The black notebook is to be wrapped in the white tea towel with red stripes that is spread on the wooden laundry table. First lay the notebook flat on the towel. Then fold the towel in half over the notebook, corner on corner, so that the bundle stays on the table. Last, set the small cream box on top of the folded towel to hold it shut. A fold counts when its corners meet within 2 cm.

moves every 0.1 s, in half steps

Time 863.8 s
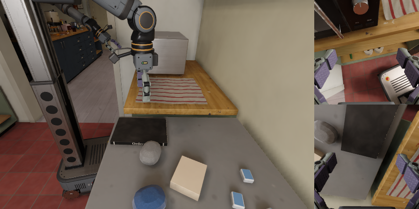C531 R490563371500600500475500597106e426462347 L431562539573568493484507402106e323483567

R497498501500500500497 L497498501
R500500500499496497500
R506502499496490495487e488520499
R511506498496482492500e477540499
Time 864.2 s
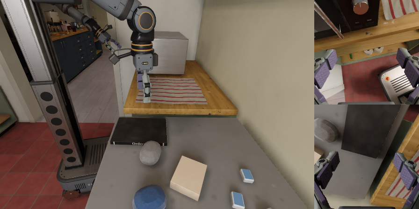C531 R491563371501600499473501596098e426462347 L431562539573568493484507402106e323483567

R517512497494476487474e471554500
R526520491493472481500e469558503
R532528488493470478463e467568509
R540534486491470474500
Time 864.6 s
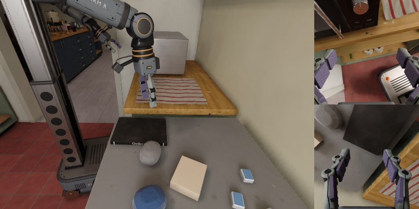C531 R496567369513599497455509589056e420474348 L430562539573568493484507402106e323483567

R544538488489470473467
R545542487487472472500 L499500502
R542544487486472474464 L499500502
R540544486481472475500
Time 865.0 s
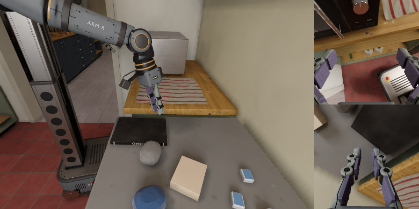C531 R504576366530595493442524578014e415489353 L431562539573568493484507402106e323483567

R540544486478472476479
R540546486477472477500
R540548486474474481500
R539548488471476483500
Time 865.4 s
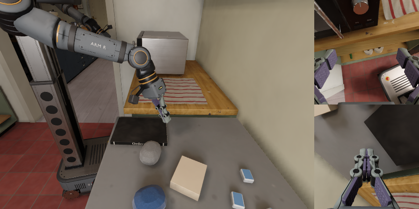C531 R511583364542590487435540565000e412503362 L431562539573568493484507402106e323483567

R537544488469476484500
R531538489470476487500
R523528491471478493500
R516518494474480495500
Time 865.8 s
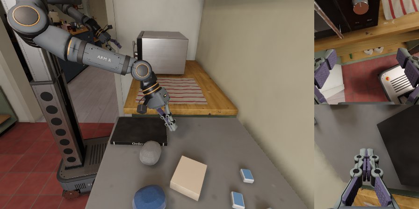C531 R518591362551583477429556544000e414512372 L431562539573568493484507402106e323483567

R511510495479484496500
R505506496485490497500
hold
R500498500498498499500
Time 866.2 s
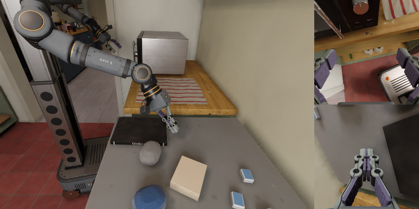C531 R519593362554580474428560534000e414515375 L431562539573568493484507402106e323483567

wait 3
R497498501
hold
R496496499
hold
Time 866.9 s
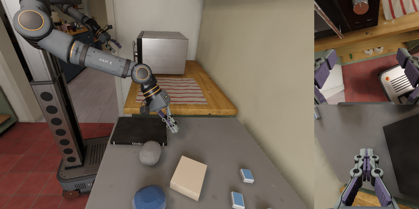C531 R519593362554580474428560534000e414514375 L431562539573568493484507402106e323483567

hold
hold
hold
R497504501
R497508501
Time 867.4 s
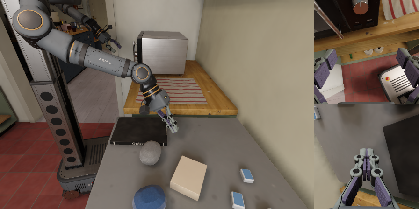C531 R519593361554580474428560534000e414514375 L431562539573568493484507402106e323483567

R497512501
R499510502
R499510502
R499510502
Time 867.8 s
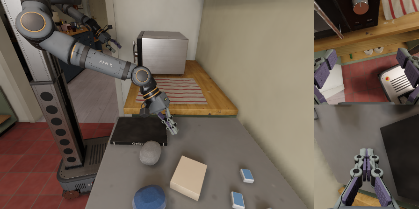C531 R519595362554580474428560534000e414515376 L431562539573568493484507402106e323483567

R497512501
R497512501
R498512499
R498510499
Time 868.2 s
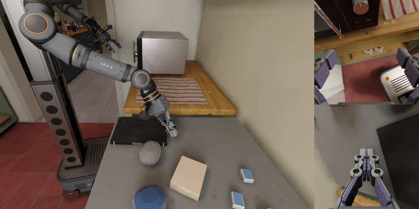C531 R519598362554580474428560534000e415516378 L431562539573568493484507402106e323483567

R499510502
R497512501
R497512501
R497510501
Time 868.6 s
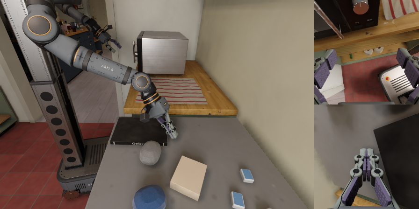C531 R519600362554580474428560534000e416517379 L431562539573568493484507402106e323483567

R497510501
R500510500
R498510499
R498498499
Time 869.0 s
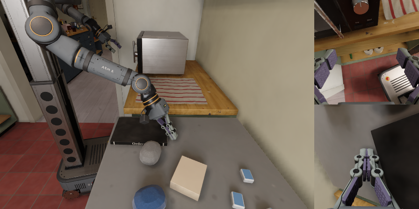C531 R519602362555580474428561534000e417518381 L430562540573568493484507402106e323483567

hold
hold
hold
hold
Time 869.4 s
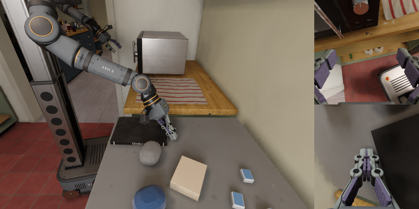C531 R519602362554580474428560534000e416518380 L431562539573568493484507402106e323483567

hold
R480496501501500503500
R458492501502500504500
R433492499504500508500
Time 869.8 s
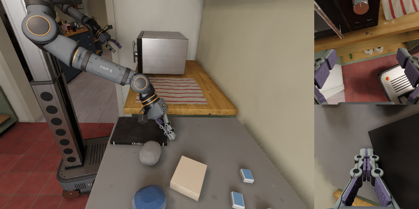C531 R517601362554580474427559534000e414517378 L431562539573568493484507402106e323483567

R420496497505500511500
R423498497506500513500
R436500498505500511500
R455500499
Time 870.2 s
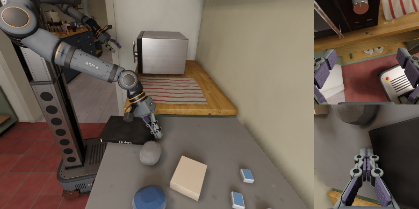C531 R503600361548585477423553536000e405512371 L430562539573568493484507401106e323483567

R472496498502500504500
R486484500
R493470500
R483460503501498498500
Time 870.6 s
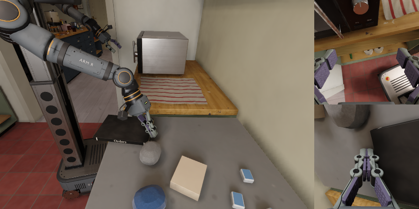C531 R499598361546586478423551537000e403509367 L431562539573568493484507402106e323483567

R472460513503494495500
R483470537509486489500
R504482563513478484510
R518490577516472479506
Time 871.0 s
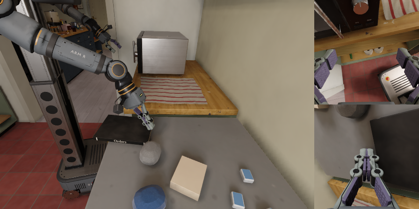C531 R497593367552584485423554534000e399502361 L430562539573568493484507402106e323483567

R522488582517468475507
R517484579517468475500
R511482574516470472506
R499480569514470471500
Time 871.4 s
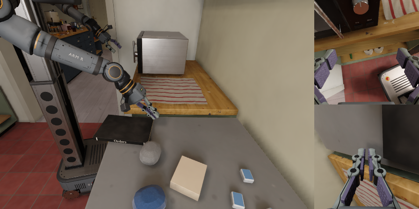C531 R500590381566575505426563525007e396504363 L431562539573568493484507402106e323483567

R492478562511472469500
R486480550510478471500
R480484542509480475500
R475486534507482478504
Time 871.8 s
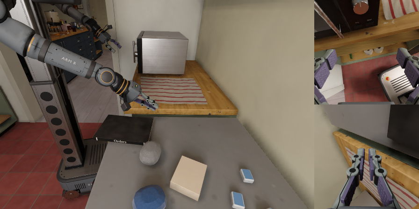C531 R499587391576561520436574519007e391505365 L431562539573568493484507402106e323483567

R459488518503486473500
R437490508501488467500
R408498490497494465500
R391506476492498468503
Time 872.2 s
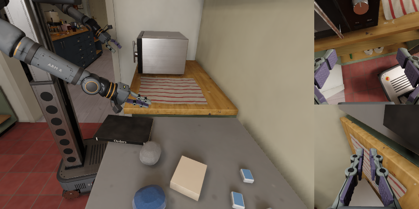C531 R489586393585546527449585515011e383504366 L431562539573568493484507402106e323483567

R384516461488502478500
R385522452487506484500
R387524449485508490500
R388526447483510493500
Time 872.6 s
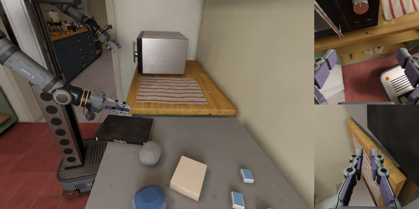C531 R467589385590537521460591509014e372500368 L430562539573568493484507402106e323483567

R388524447482510498500
R388522447483510501505
R392518450483508501500
R396520455484508502525
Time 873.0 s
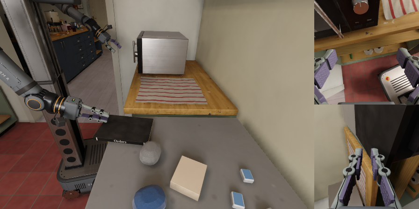C531 R447593376592539511461592501019e364496371 L430562539573568493484507402106e323483567

R421530467487506501500
R452544482494504501523
R484548494
R500540500
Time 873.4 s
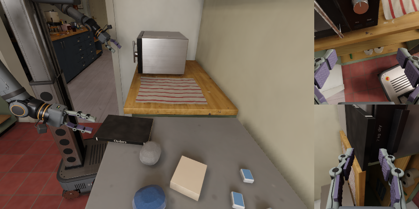C531 R436600371592539507461592497048e362500376 L430562539573568493484507402106e323483567

R506526502
hold
hold
hold
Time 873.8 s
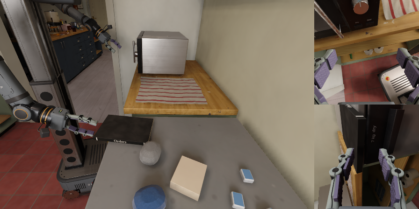C531 R436604371592539507461592497048e364503378 L430562539573568493484507402106e323483567

hold
hold
hold
R504500501
hold
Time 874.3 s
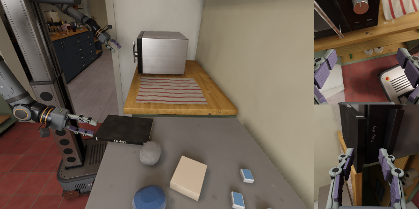C531 R437604371592539507461592497048e364503378 L430562539573568493484507402106e323483567

hold
hold
R513500499499500497500
R527502499500498493500
R539504499501498491500
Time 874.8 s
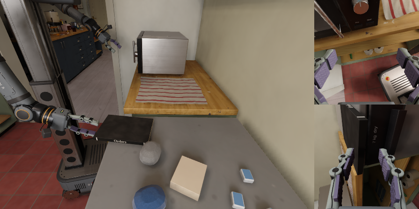C531 R439604371592538507462593497048e365505378 L430562539573568493484507402106e323483567

R543504497501498491500
R540504498501498491500
R534502499501498491500
R522500500
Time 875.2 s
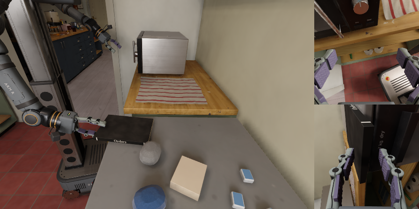C531 R446605371594532509468595497048e371509380 L430562539573568493484507402106e323483567

hold
hold
R500500500500500500460
R500500500500500500460
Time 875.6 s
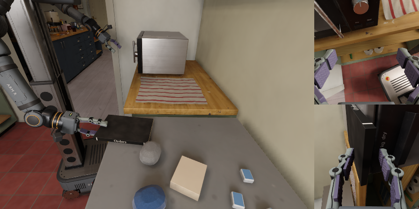C531 R447605371595531509469595497048e371510380 L430562539573568493484507402106e323483567

R500500500500500500460
hold
R500500500500500500460
hold
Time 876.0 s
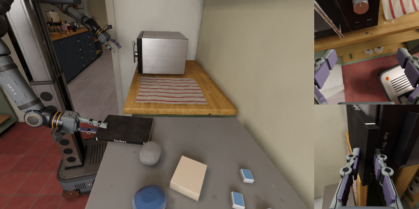C531 R447604371595530509470595498023e372510380 L430562540573568493484507402106e323483567

hold
hold
hold
hold
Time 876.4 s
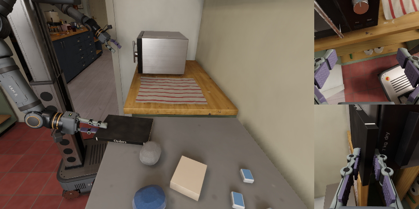C531 R448604371596527509473596498022e372511381 L430562539573568493484507402106e323483567

R497504501
R498488499498500506500
R500466500499498502500
R504444501498498496500
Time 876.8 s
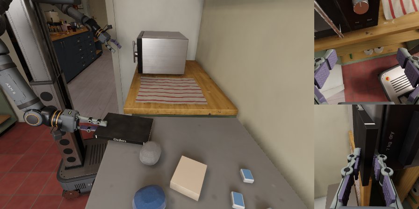C531 R448600371596527509473596498020e371509379 L430562540573568493484507402106e323483567

R511430505498498492500
R518432509501498488500
R521446512499498490500
R518468509
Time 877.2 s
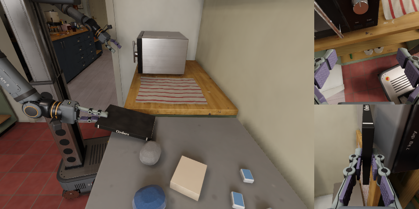C531 R450590372597523509477597498015e366502374 L430562539573568493484507402106e323483567

hold
R502494501501500496500
hold
hold
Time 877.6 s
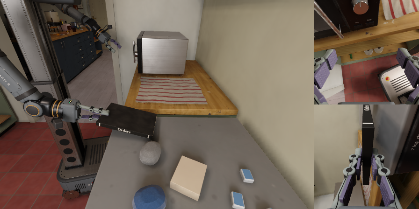C531 R451589373597522509478598498015e366501373 L430562539573568493484507402106e323483567

R509484516501496496500
R521474533501494496500
R541464558501490496500
R553464579502490494500
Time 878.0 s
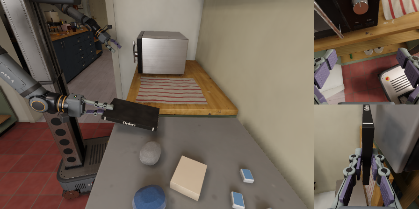C531 R456584379597521513479598497015e366499372 L430562539573568493484507402106e323483567

R565466594503490492500
R569472601501492491500
R572478605500494493500
R572484605
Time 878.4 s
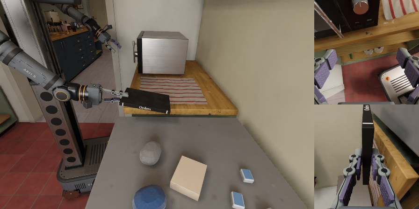C531 R469580398597518518482598497015e366504377 L430562539573568493484507402106e323483567

R572490605501498496500
R573494604502500494500
R573498604
R573504604501502496500
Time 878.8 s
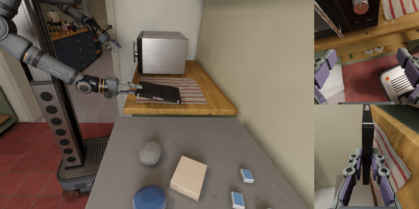C531 R482580417597517517484599497015e368514391 L430562539573568493484507402106e323483567

R573510604501502496500
R573516604
R571524603501498498500
R566532596501496506510
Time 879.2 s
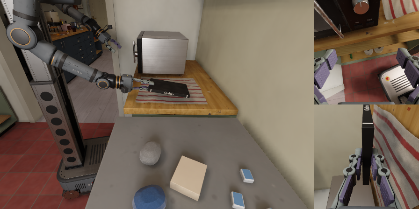C531 R495584436597516517484599497015e377524409 L431562540573568493484507401106e323483567

R546532572499494509503
R526528541499492512517
R507528514497492519500
R502528504496492528524
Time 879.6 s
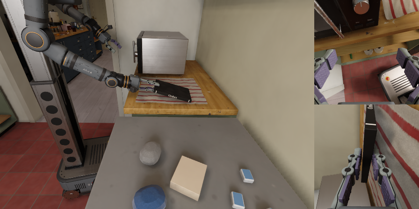C531 R500589443594526520475597495022e383527415 L431562540573568493484507401106e323483567

R502522501493492536500
R502514501492494540526
R507506500490498544500
R508502498490502544512
